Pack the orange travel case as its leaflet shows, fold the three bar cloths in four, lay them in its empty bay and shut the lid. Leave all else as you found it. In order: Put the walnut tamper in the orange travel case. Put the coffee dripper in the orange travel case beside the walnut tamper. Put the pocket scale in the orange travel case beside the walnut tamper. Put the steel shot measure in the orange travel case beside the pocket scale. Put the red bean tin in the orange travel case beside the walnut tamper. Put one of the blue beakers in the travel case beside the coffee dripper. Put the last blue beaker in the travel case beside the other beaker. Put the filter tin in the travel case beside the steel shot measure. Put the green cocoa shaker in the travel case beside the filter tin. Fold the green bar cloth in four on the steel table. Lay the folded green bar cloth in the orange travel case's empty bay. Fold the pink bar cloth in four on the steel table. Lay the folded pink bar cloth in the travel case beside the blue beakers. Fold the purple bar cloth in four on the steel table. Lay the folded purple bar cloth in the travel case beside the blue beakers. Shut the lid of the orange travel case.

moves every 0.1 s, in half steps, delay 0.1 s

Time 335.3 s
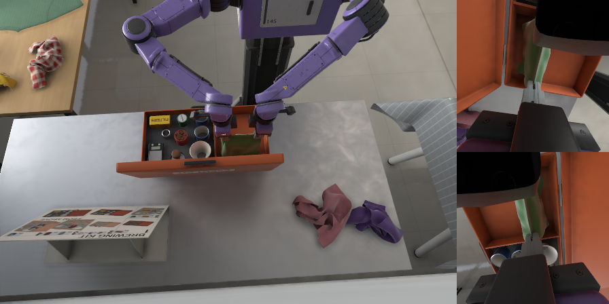C567 R492748372508600499504499400002e426682429 L521748373493600499495501600003e587651412

R499534544496500500500 L498534546494500500500e504500498
R499536544494500500500 L499534544494502500500e504502498
R497536542494500500500 L499536542494500500500e502508496
R497538542492500499500 L499536542494500500500e502510496
R497538540492500499500 L499538542492500501500e500510496
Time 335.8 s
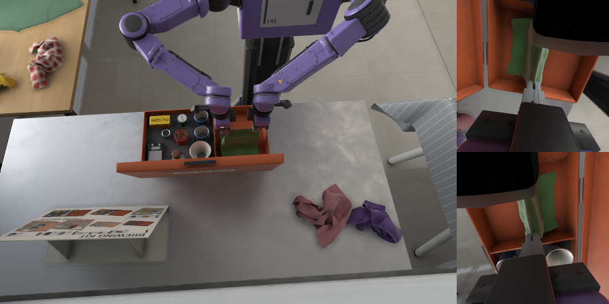C567 R491755381508600495505495400002e422684435 L520755382493600495495505600003e588652411

R499538542492500499500 L499538542492500501500e498512496
R499538540492500501500 L499538540492500499500e496516496
R499538542492500501500 L499538540492500499500e494518496
R499538540492500501500 L499538540492500499500e492520495
R499538540492500499500 L499538542490500499500e490518497
